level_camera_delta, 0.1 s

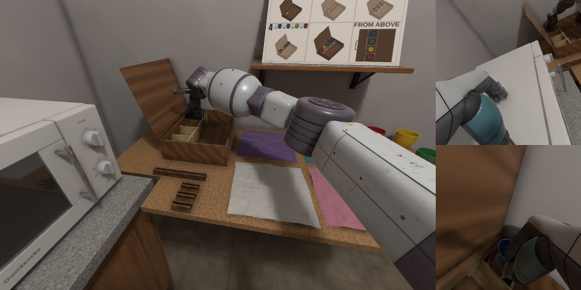R -111 327 853, -4 97 23, -12 -23 96, 1, tips 22 50 152, 31 68 154, 7 75 154. L -487 115 153, 0 100 0, 20 0 -98, 119, tips 21 14 152, 30 -130 154, 6 -130 154. Base. Head -12 31. Camera 1328, 0 52 85, 100 0 0

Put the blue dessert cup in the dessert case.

R500504500501500500499t501518493i499485494m499493497 L500500500 B500500500 E500500
